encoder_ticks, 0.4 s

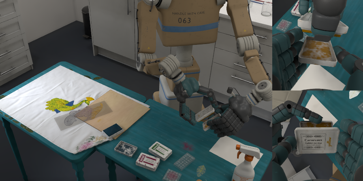R joints 33 11 93 41 -91 121, 641 -92 209, 37 54 -75, -6 -79 -60, 93, tips 0 -61 180, 43 57 184, 14 57 184, -14 57 184, -43 57 184. L joints 58 6 33 61 -84 -8, 670 -32 152, -4 -77 -64, -98 17 -14, 58, tips 0 44 180, 43 -40 183, 14 -40 183, -14 -40 183, -43 -40 183. Torso joints 530. Camera 1686 -539 1147, -79 11 -60, 14 99 -1
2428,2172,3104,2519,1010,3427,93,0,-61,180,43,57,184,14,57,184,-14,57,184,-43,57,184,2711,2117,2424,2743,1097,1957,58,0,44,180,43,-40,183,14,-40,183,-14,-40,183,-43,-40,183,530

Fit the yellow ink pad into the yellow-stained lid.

2433,2142,3060,2490,1041,3401,78,0,-49,180,43,54,184,14,52,184,-14,52,184,-43,54,184,2694,2112,2468,2742,1088,1980,43,0,20,174,43,-30,181,14,-28,180,-14,-30,181,-43,-30,181,530
